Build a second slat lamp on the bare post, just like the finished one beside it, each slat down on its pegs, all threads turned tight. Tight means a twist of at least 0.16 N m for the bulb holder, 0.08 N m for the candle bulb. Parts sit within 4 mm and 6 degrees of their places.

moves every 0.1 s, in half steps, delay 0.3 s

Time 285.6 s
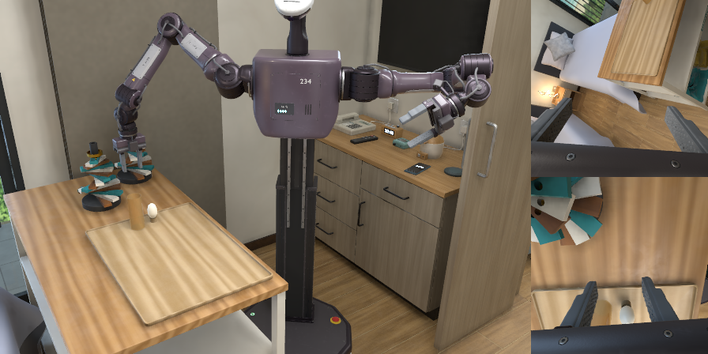C524 R374701702500600500580500561052e419574724 L598627589414551490539576551110e658610670

R517516482501464502500
R519514481500464500500
R517514480500464500500
R517514480500464500500
R519514479498464501500
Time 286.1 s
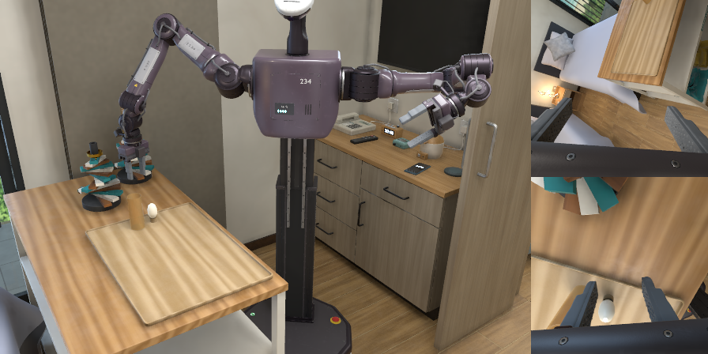C524 R379706697500600500553500585052e416574720 L598627589414551490539576551110e658610670

R519512479498464501500
R522512476500464500500
R522512476500464500500
R522510476500464500500
R521510474500464500500
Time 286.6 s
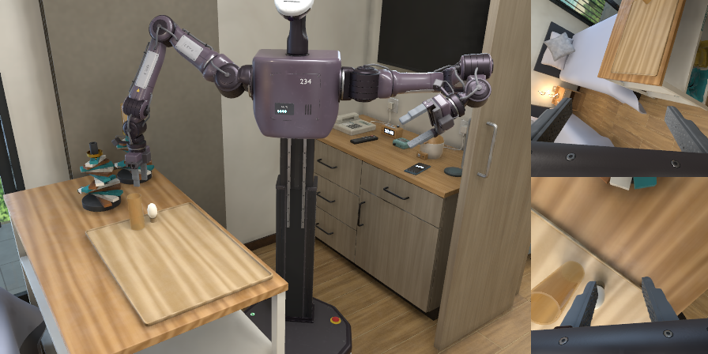C524 R385710690500600500517500598052e413575715 L598627589414551490539576551110e658610670

R523512474500464500500
R524510471500466500500
R524510471500466500500e489514493
R523512472498468501500
R519512475498474501500
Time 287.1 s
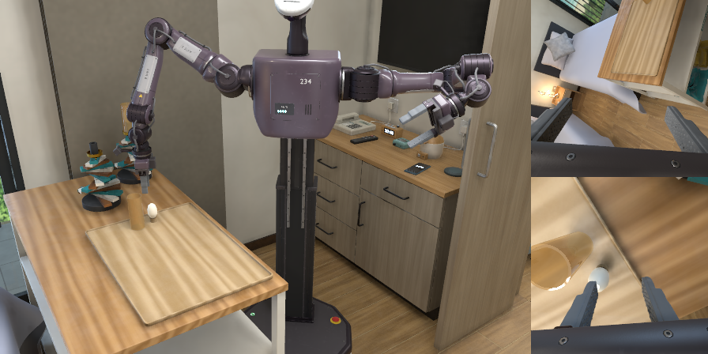C524 R390713683500600500486500599052e410576712 L598627589414551490539576551110e658610670

R517512482500482500500
R512514486500490500500
R510516491
R505510496
hold
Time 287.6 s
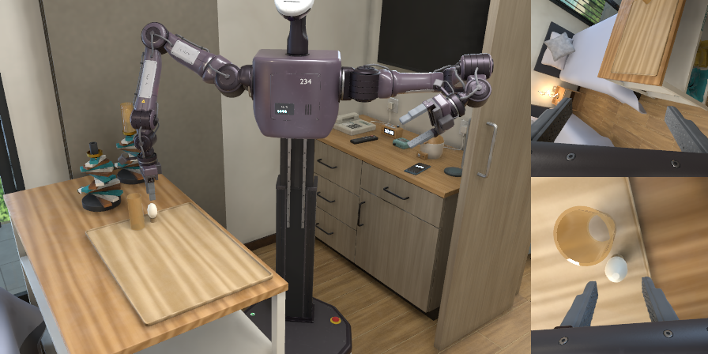C524 R396717676500600500462500593052e407580709 L598627589414551490539576551110e658610671

hold
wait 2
R499500503
R496500501
hold
hold
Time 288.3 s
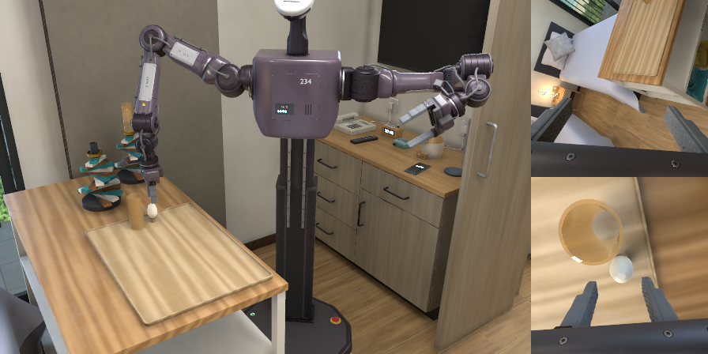C524 R397719675500600500462500592052e406582708 L598627589414551490539576551110e658610671

hold
R501510504
R499522504
R497536503
R497548503
R499550503
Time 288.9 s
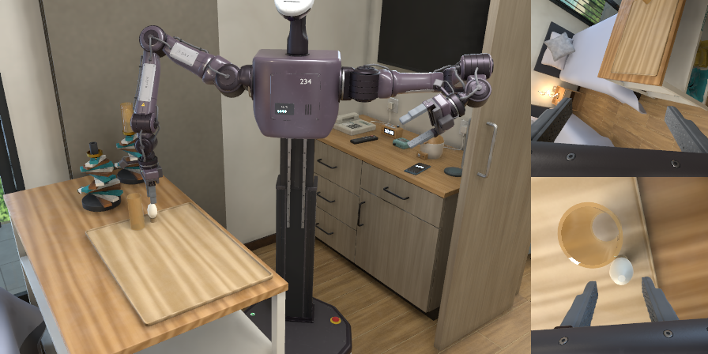C524 R396720675500600500462500592052e405583707 L598627589414551490539576551110e658610671

R499544503
R501532502
R501520502
hold
R501502502
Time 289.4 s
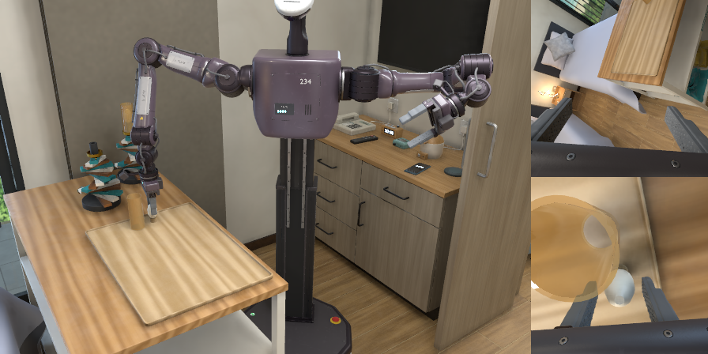C524 R395732675500600500462500592052e401592703 L597627589414551490539576551110e658610670

hold
hold
R501498502500500500497
hold
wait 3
R499500503500500500497
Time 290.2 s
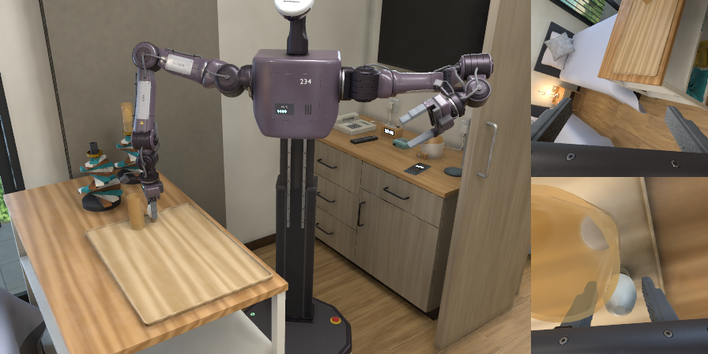C524 R396735675500600500462500592052e400594702 L598627589414551490539576551110e658610671

hold
R501500502500500500497
hold
R503498501500500500497
hold
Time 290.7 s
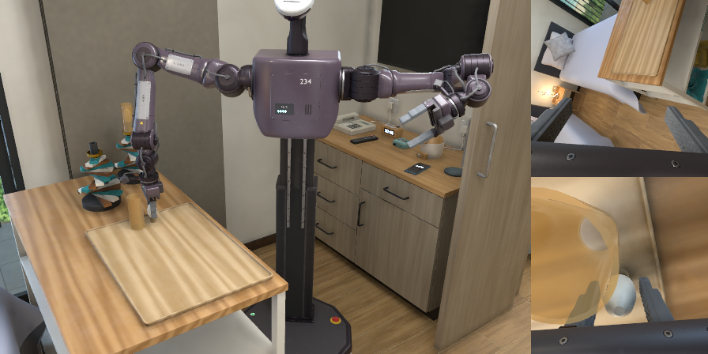C524 R395735675500600500462500592046e400595702 L598627589414551490539576551110e658610671

R500498500500500500497
R498500501
R499500503500500500497
hold
R501500502500500500497
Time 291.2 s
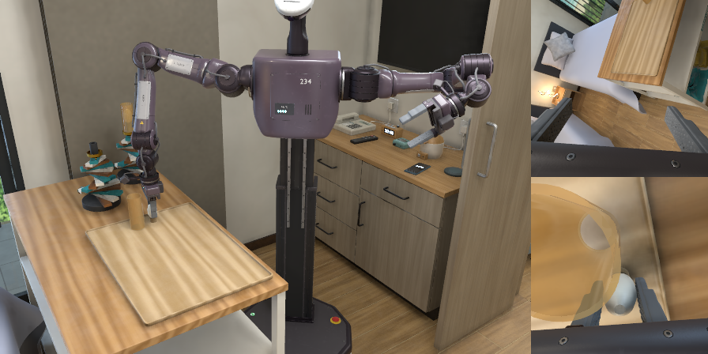C524 R396734675500600500462500592037e400594702 L598627589414551490539576551110e658610671

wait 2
R501496502498500501497
R501484502
R499468503500498500500
R495452506500496500500
R488440510500492500500
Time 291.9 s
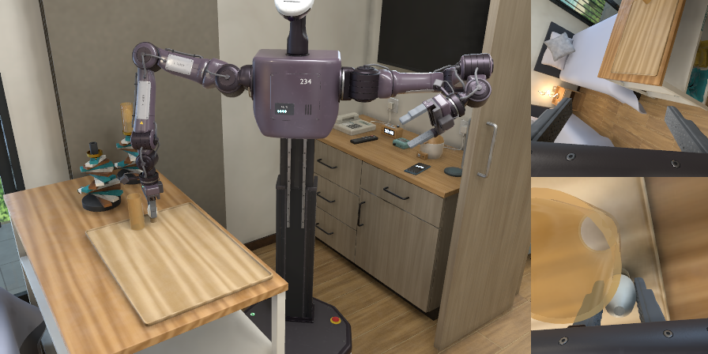C524 R395734675500600500462500592034e400594702 L598627589414551490539576551110e658610671

R475432520500484500500
R461426529500476500500e535442525
R449424537500472500500
R441424540500470500500
R438424543500466500500
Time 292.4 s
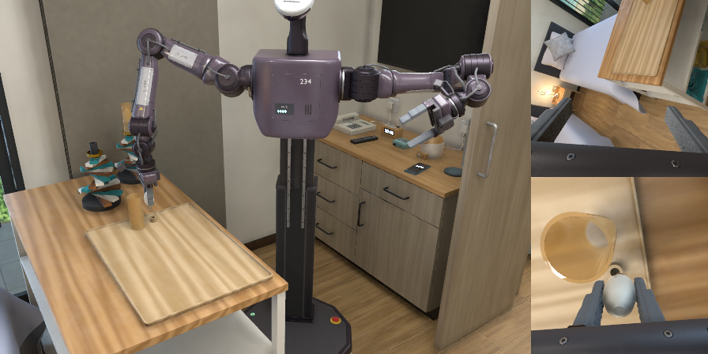C524 R392720677500600500455500589034e405582706 L598627589414551490539576551110e658610671

R437426541500464500500
R438428543500464500500
R438430543500464500500
R438430543500464500500
R439430545500464500500
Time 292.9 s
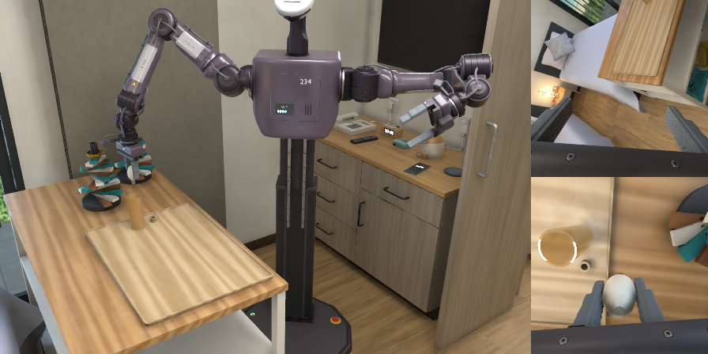C524 R376699688500600500430500571034e415567709 L598626589414551490539576551110e658610670

R437430545500464500500
R435430546500466500500
R435434546500468500500
R435440546500470500500
R439454545500474500500
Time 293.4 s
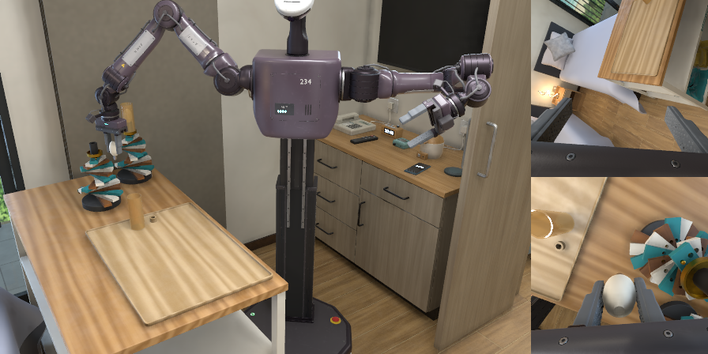C524 R359679699500600500410500543034e420560705 L598627589414551490539576551110e658610670

R443470539500480500500
R455492531501486502500
R468512525501490502500
R483522514
R494522506
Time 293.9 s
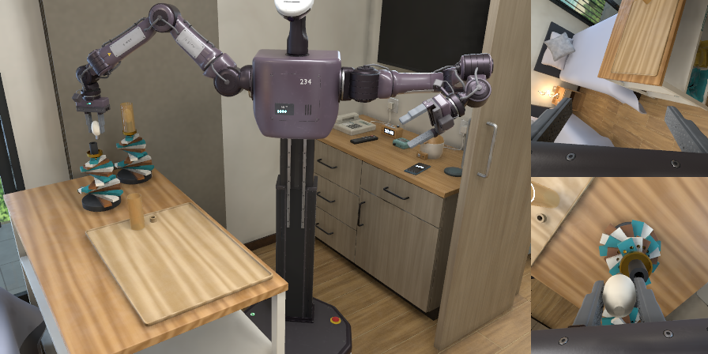C524 R341665711501600500402501517034e416563701 L597626589414551490539576551110e658610670

R499512503
hold
R503498503
hold
hold
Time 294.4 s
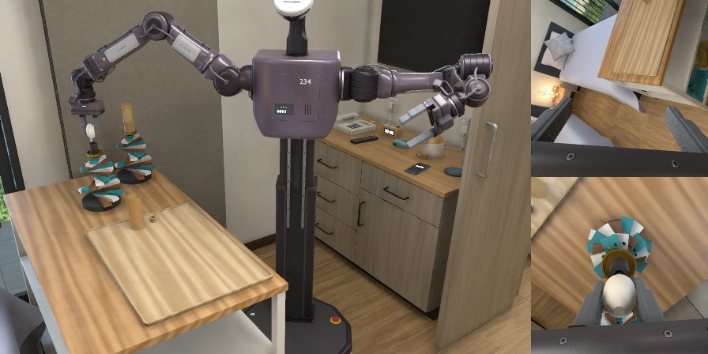C524 R336670714500600500401500513034e412568701 L597626589414551490539576551110e658610670

hold
R502504499
R502508499
R503510501
R501508504
R501506502
